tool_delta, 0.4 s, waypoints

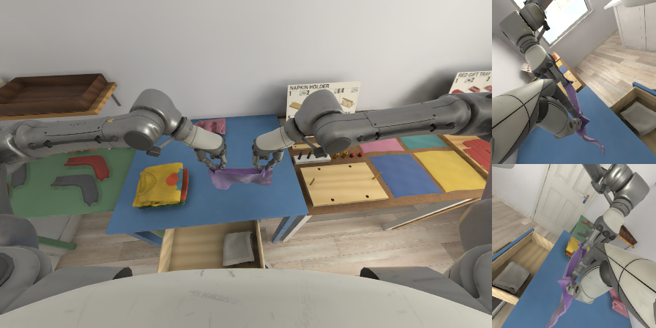R 58 438 302, -3 100 -1, -100 -3 0, 0, tips 17 42 133, 18 62 134, 7 48 68, -11 47 60. L -96 436 304, 3 100 0, -100 3 0, 0, tips 17 -43 133, 17 -63 135, 7 -48 68, -11 -47 60. Base. Head 0 54. Camera 1499, 0 81 58, 100 0 0

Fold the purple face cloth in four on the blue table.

R498500501500500500500t501513495i502486495m500500500r500500500 L498501501500500500500t501488496i503516494m500500500r500500500 B398509545
